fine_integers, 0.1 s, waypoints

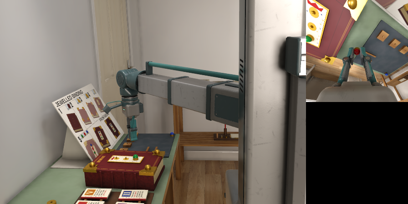R 574 540 109, 0 0 -100, 87 48 0, 17. Camera -597 282 510, 97 14 -22, 13 -99 -5
57356,53967,10870,15928,27027,26,1714

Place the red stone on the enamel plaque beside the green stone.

48439,53953,11363,15948,27141,49,765
